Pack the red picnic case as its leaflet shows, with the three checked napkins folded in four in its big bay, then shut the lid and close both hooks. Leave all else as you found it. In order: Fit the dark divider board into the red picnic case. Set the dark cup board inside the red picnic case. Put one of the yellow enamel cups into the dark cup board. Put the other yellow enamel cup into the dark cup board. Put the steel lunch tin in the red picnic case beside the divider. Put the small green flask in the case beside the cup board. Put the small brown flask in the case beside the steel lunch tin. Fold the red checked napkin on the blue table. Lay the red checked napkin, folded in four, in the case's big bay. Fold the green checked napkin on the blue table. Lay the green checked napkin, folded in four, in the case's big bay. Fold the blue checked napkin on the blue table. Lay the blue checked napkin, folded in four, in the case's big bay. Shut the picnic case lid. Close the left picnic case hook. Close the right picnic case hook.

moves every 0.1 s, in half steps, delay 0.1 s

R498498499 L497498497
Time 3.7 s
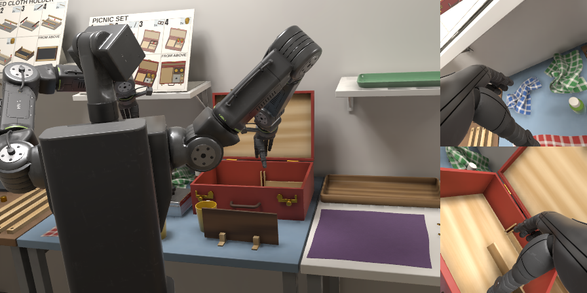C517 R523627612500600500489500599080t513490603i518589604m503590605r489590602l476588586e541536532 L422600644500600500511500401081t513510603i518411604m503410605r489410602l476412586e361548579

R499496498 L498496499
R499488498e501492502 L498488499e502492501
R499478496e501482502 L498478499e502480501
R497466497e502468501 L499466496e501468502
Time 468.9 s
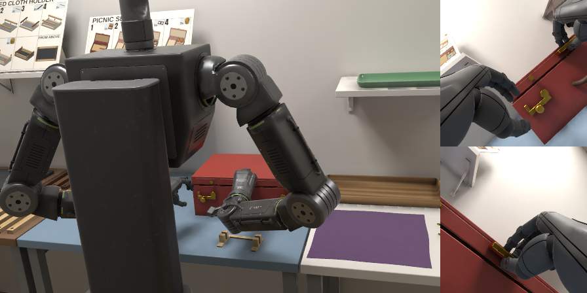C517 R509637595526537589510407535004t512527604i519544604m503544605r492536547l482535543e543613497 L464643590541567562463574444037t513485604i520436605m505436605r492466555l482467550e367610535

hold
Rm500492496
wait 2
R498502501 L502500499502502501500t500499500i500502500m500502500
R498506501 L502502499505504505500t500493499i500503500m500503499
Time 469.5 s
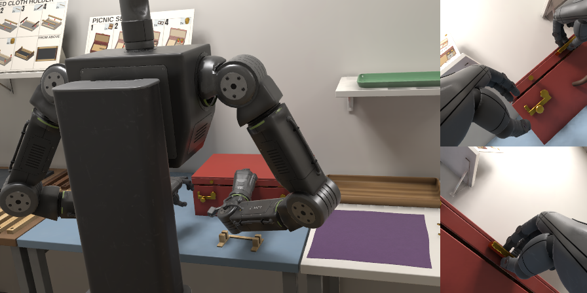C517 R509637595526537589510407535004t513527604i520544604m504545605r492536547l482535543e543613497 L464643590541567562463574444037t513485604i520436605m505436605r492466555l482467550e367610535

R499508502 L505504503509506510500t500497500i500502500m500502500
R499510502 L505506505515510517500t500497500i500501500m500502500
R499508502t502521491i499497499 L508508508521514521500t501490498i500505499m500506499r500500499l500500499
R499506502 L510510507524518524500t500498500i500501500m500501500r500500501l500501500
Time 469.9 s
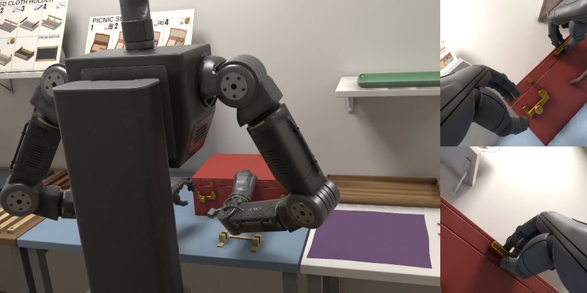C517 R509638595527537589510407535004t513527604i520544604m504545605r492536547l482535543e542614497 L465644590539565565455575451027t513479604i520439605m505440605r492466555l482467550e367610536

L511510509527520528500t500492498i500505499m500504499r500500499l500500499
L513510509527520528500t499506501i500499501m500498501r500500501l500500501
L513512511527522530500
L513510511527522530500
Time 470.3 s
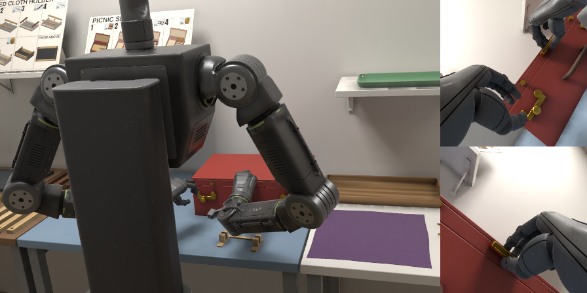C517 R509638595527536589510407535004t512528604i520545604m504545605r492536547l482535543e542614497 L467645592537561570440573467026t512479604i520440605m505441605r492466555l482467550e367610540

L512512511527522530500
L512512511527520530500
L511512509529520527500
L511512509529520527500
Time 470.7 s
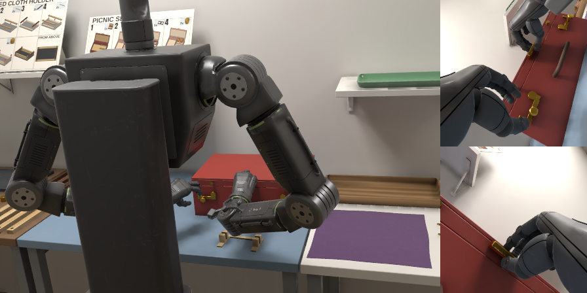C517 R509638595527536589510407535004t512528604i520545604m504545605r492536547l482535543e542614497 L469647593535556575427566485029t512482604i520440606m505440605r492466556l482467550e367610544

L511512509527522528500
L512510511527522528500
L511510509525520528500
L511510509524518524500
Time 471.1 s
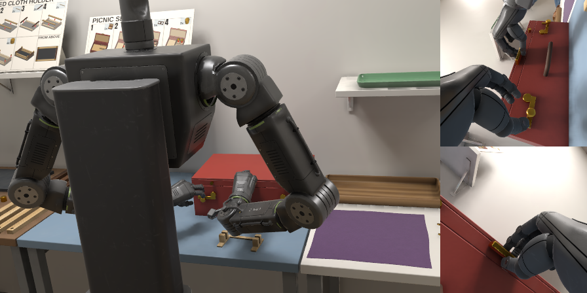C517 R509638595527536589510407535004t512528604i520544604m504545605r492536547l482535543e542614497 L471648595536550579417555503029t512482604i520440606m505440605r492466556l482467550e368609548

L508508506518514520500
L505504505512510513500
L503502503
hold
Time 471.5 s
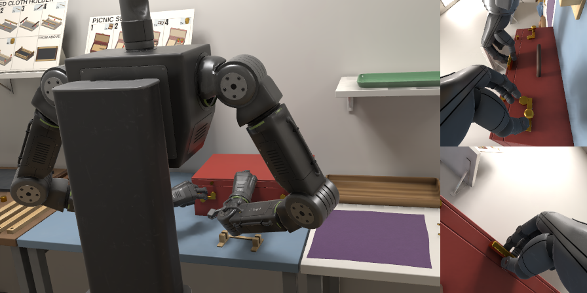C517 R509638595527536589510407535004t512528604i520545604m504545605r492536547l482535543e542614497 L472649596537547580413547513029t512482604i520440606m505440605r492466556l482467550e368609549

hold
hold
hold
Rt501521491
hold
L499502502
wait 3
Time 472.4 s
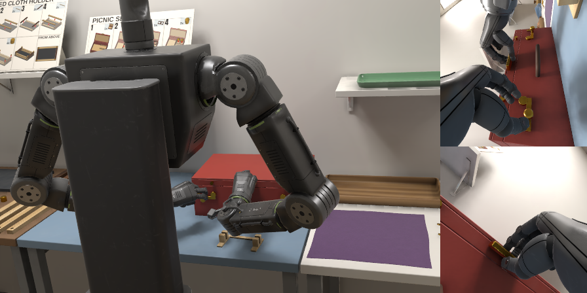C517 R509638595527536589510407535004t512528604i520545604m504545605r492536547l482535543e542614497 L472650596537547580413547513029t512482604i520440606m505440605r492466556l482467550e368609550

L501502504
L505504509
L507510519
L511514526
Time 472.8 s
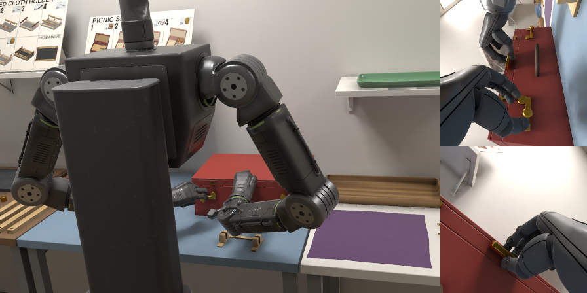C517 R509638595527536589510407535004t512528604i520545604m504545605r492536547l482535543e542614497 L472650597537547580413547513029t512482604i520440606m505440605r492466556l482467550e369610550

L513516530
L512516528
L508512523
L506508515
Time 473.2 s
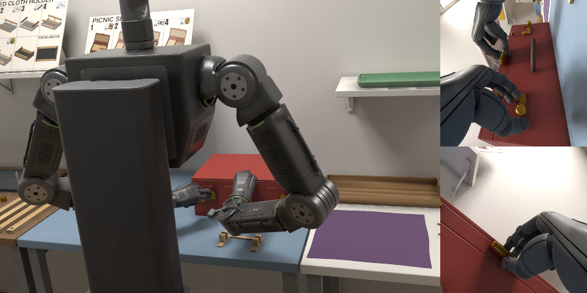C517 R509638595527536589510407535004t512528604i520545604m504545605r492536547l482535543e542614497 L474653601537547580413547513029t512482604i520440606m505440605r492466556l482467550e372610553

L503504510
hold
hold
Rm501490495
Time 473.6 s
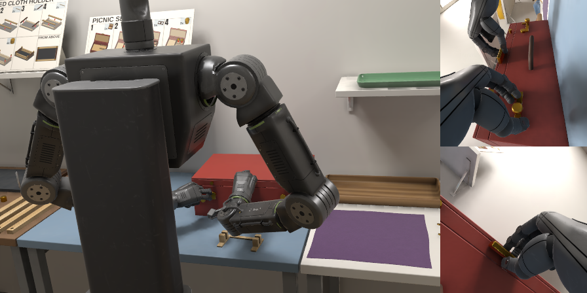C517 R509638595527536589510407535004t512528604i520545604m504545605r492536547l482535543e542614497 L475653602537547580413547513029t512482604i520440606m505440605r492466556l482467550e372611554

hold
hold
Lt500495500i500506500m500505500
Rm498489494
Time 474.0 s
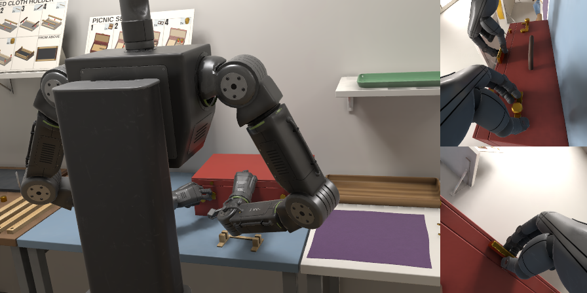C517 R509638595527536589511407535004t512528604i520544604m507545605r492536547l482535543e542614497 L475653602537547580413547513024t512480604i520443606m505442606r492466556l482467550e372611554

Lt500495500i500507500m500506500
Lt500496500i500507500m500506500
Lt500496500i500507499m500506499
Lt500496500i500507499m500506499
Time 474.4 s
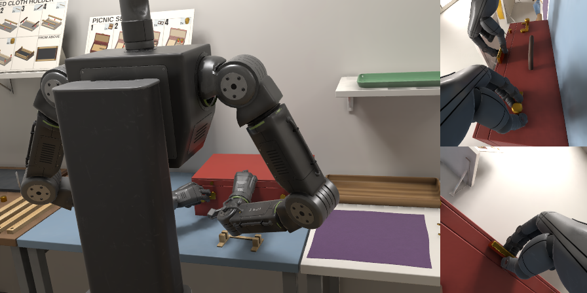C517 R509638595527536589511407535004t512528604i520544604m507545605r492536547l482535543e542614497 L475653602537547580413547513013t512475604i520450606m505449605r492466556l482467550e372611554

Lt500496500i500506500m500505500
Lt501500500i500501500m500501500
Lt501490497i499505498m500503498r500500499l500500499
Lt502480492i498509495m499508495r500500497l501500498
Lt503474489i497513494m499512494
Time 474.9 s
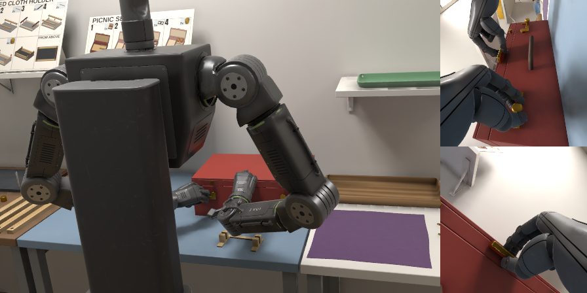C517 R509638595527536589511407535004t512528604i520544604m507545605r492536547l482535543e542614497 L475653603537547580413547513007t513472604i520453605m505451605r492466554l482467549e372611554

Lt503476489l501500498
Ri499498499m497488494 Lt502476490i497512495r500500498l500500498
L499498498r500500498l500500498
Lr500500498l500500498
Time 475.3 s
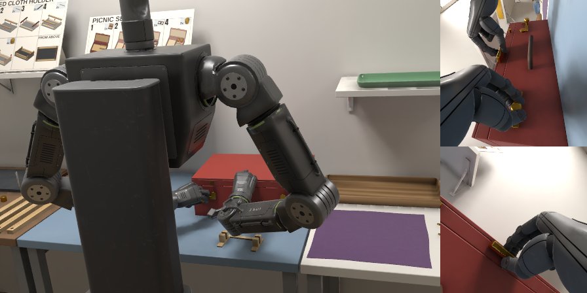C517 R509638595526536589510407535004t511528604i520545604m503546605r492536547l482535543e542614497 L475653603537547580413547513005t513471604i521454605m505452605r492466552l482467547e373611554

Rt504521491i500497499m503492497 Lm499512494r500500498l500500498
hold
Lr500500498l500499498
Rm500489494
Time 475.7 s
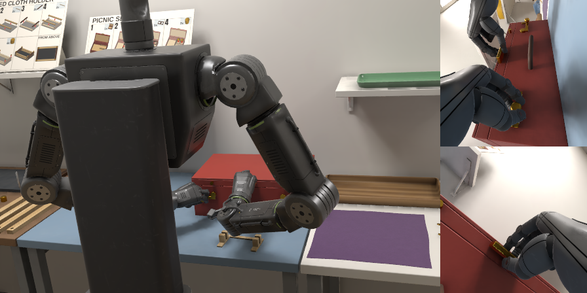C517 R509638595527536589510407535004t512528603i520545604m505546605r492536547l482535543e542614497 L475653602537547580413547513003t512471604i520457604m503452605r492466550l482467545e372611554

L500496500502500501500t504477489i497507496r500499498
L500496500504498507500
L500494500508498512500i498506497m502513493l500499499
L502490499512498520500
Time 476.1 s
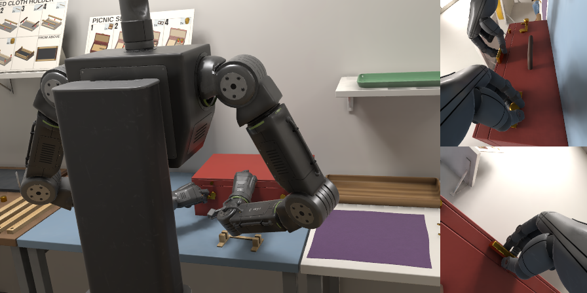C517 R509638595527536589510407535004t512528603i520545604m505546605r492536547l482535543e542614497 L474653602536546581412545513002t511470603i519458603m503451605r492465548l482466544e373611553

L502488499514498527500i499505498r499499499e505512465
L501486498518496534500
L503486495521496538500
L503484495522498540500
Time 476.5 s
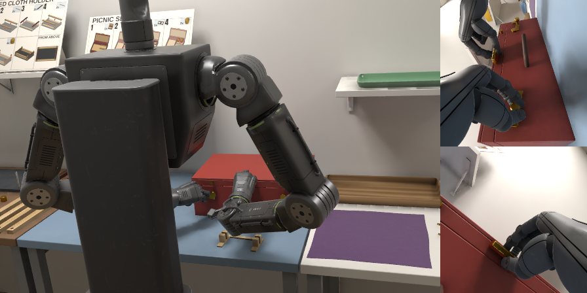C517 R509638595527536589510407535004t512528603i520545604m505546605r492536547l482535543e542614497 L474652603528544585406531514003t512470603i519458603m508451605r491464547l482465543e373613548

L505486495522500542500
L505486495523500543500
L507488494523500543500
L507488494523502543500t503477490m496515492r500499500
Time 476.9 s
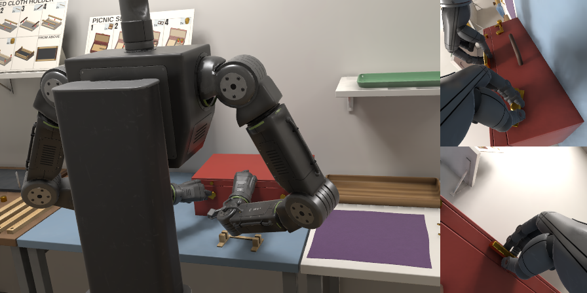C517 R509638595527536589510407535004t512528603i520545604m505546605r492536547l482535543e542614497 L474649603518539591402508516003t512470603i519458604m508451605r491464547l482465543e374612553

L509488493522502542500
L509488493522502542500
L510488493522502542500
L510488493522504542500t504477490i499505498m496516491
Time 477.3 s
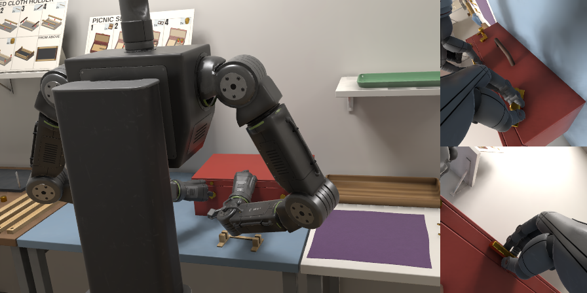C517 R509638595527536589510407535004t512528603i520545604m505546605r492536547l482535543e542614497 L475647603510530595402485515004t511470603i519458604m508451605r491464547l482465543e377612558

L510490493522504542500
L510490493520504540500
L512490492519504536500
L512492492516504533500t506477490i498504498m498516490
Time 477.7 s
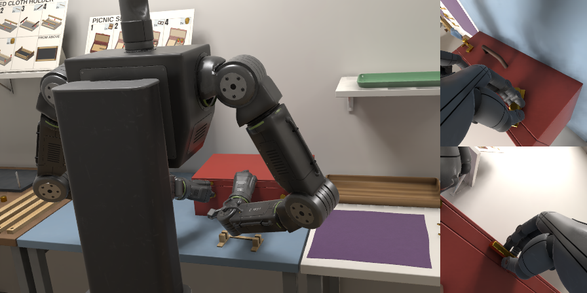C517 R509638595527536589510407535004t512528603i520545604m505546605r492536547l482535543e542614497 L475646602506521598408463514003t511470603i520458604m506451606r491464547l482465543e380612561

L510494493513504525500
hold
hold
hold
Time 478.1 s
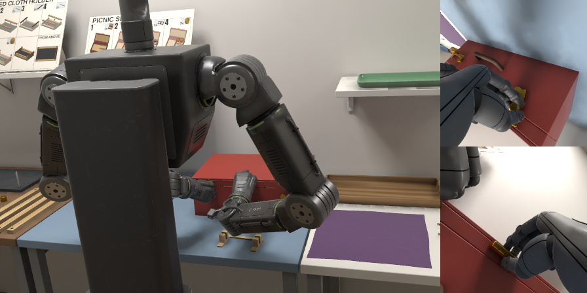C517 R509638595527536589510407535004t512528603i520545604m505546605r492536547l482535543e542614497 L477645602505515599414450512003t511470603i519457604m502452605r491464547l482465543e383613562

Lt506477490i499507498m502515492
hold
Rt504521491i499498500m499488494
L503500495502502506500t503477490i498506497m498517490
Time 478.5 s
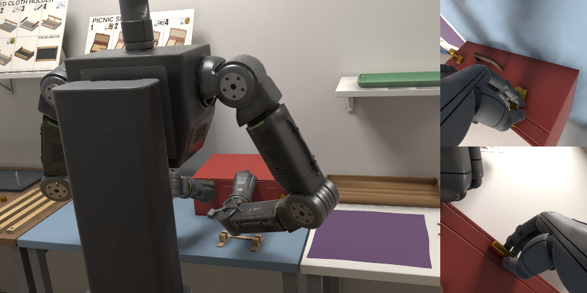C517 R509638595527536589510407535004t512528603i520545604m506546605r492536547l482535543e542614497 L477644602505515599414450512003t513470604i520457605m506452605r491464547l482465543e383613562

L503500495506502513500
Rm497486493 L507498494510504520500
L509498493513504525500
L509498493514504527500e524502512
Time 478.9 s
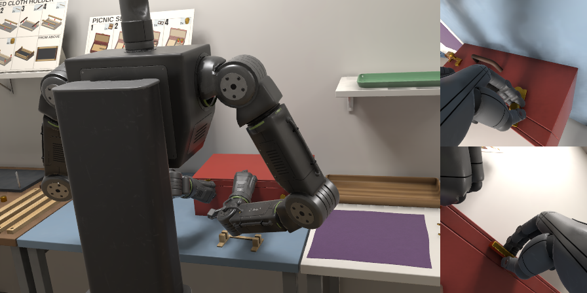C517 R509638595527536589510407535004t512528603i520545605m506546605r492536547l482535543e542614497 L477644602505512599418444511003t513470604i520457605m507452605r491464547l482465543e385613563

Rm498487494 L510498491514504529500
L508498492511506526500
L508498492508504523500
Rm496486492 L506500492507504517500
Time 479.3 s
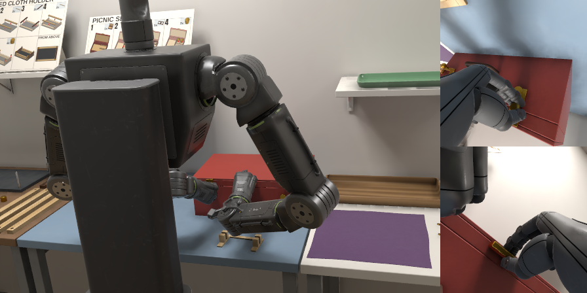C517 R509638595527536589510407535005t513528604i520545605m508546605r492536547l482535543e542614497 L478643602506505600427432508003t513470604i520457604m507452605r491464547l482465543e388613564

hold
hold
Ri500497499m498487493 Li499505498m497517489
hold
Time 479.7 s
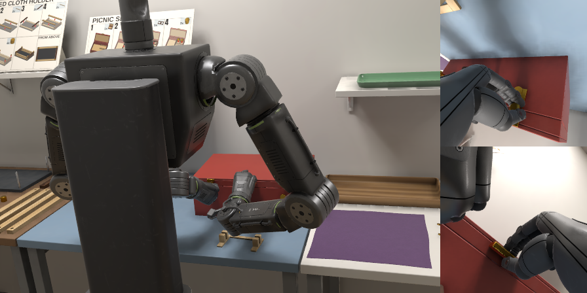C517 R509638595526536589510407535004t512528603i519544605m506545605r492536547l482535543e542614497 L479643602507503600431428507003t513470604i520457604m507452605r491464547l482465543e389613565

hold
Rt503511496i500499499m500494497 L503500495498500499500
R500502500t501500500i499500500m501500500 L503500495497500497500
R499500498t500499500i500501500m501501500 L501500496496500495500
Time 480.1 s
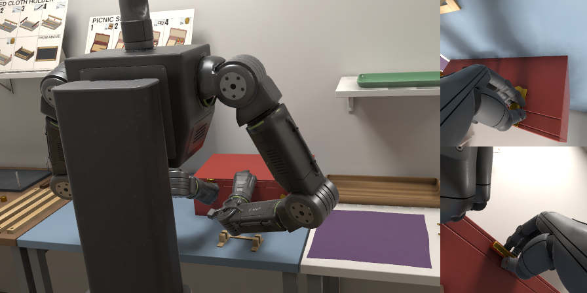C517 R509638595526537589510407535005t512527604i520545604m505546605r492536547l482535543e542614497 L479643602506504600431428507003t514470604i520457604m506452605r491464547l482465543e389613565

R499498496t500499500i500502500m501502500 L501502496496500493500
R499496490t500498500i500503500m500503500
R498494480t500498499i500503500m500503500
R499492461499498498500t500492500i500511501m500511500r500498502l500500502e505494465
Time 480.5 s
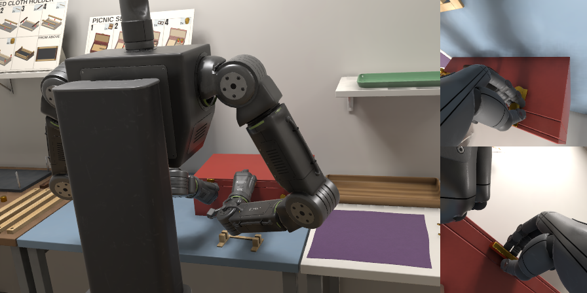C517 R509638594526537589511407536011t512524604i520548604m505549605r492536547l482535543e543614496 L479643602506505600429430508003t513470604i520458604m506452605r491464547l482465543e388613564

R503490445499496496500t501490500i500512501m500512500r500497503l500499502e508488448 Lt502476490i499503499
R517494441496492487500t501493501r500499505l500498505
R532500443493486477500t501499501r500500503l500499503
R543506453491482469500r500500502
